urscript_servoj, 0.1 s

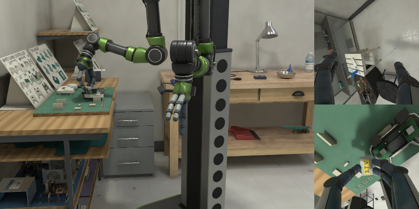R joints 41 -13 120 37 -89 118, 366 -377 109, 0 1 -100, -89 -45 0, 24, tips 0 -21 145, 12 20 147, -12 20 147. L joints 43 -13 123 -1 -114 -1, 346 470 131, 43 40 -81, -60 -54 -59, 126, tips 0 75 145, 12 -74 147, -12 -74 147. Torso joints 751. Base. Camera 912 1348 474, -47 -84 -26, -87 49 -1
servoj([0.7089, -0.2220, 2.0876, 0.6414, -1.5618, 2.0666]) # right
rq_move(206) # right
set_thumb([0.000, -0.021, 0.145]) # right
set_index([0.012, 0.020, 0.147]) # right
set_middle([-0.012, 0.020, 0.147]) # right
servoj([0.7522, -0.2198, 2.1476, -0.0114, -1.9947, -0.0195]) # left
rq_move(0) # left
set_thumb([0.000, 0.075, 0.145]) # left
set_index([0.012, -0.074, 0.147]) # left
set_middle([-0.012, -0.074, 0.147]) # left
set_torso([0.751])
set_base([0.000, 0.000, 0.0000])

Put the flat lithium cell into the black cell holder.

servoj([0.7898, -0.2865, 2.1530, 0.4994, -1.3777, 2.3511]) # right
rq_move(236) # right
set_thumb([0.000, -0.016, 0.144]) # right
set_index([0.012, 0.015, 0.146]) # right
set_middle([-0.012, 0.016, 0.146]) # right
set_base([0.000, 0.000, -0.0001])
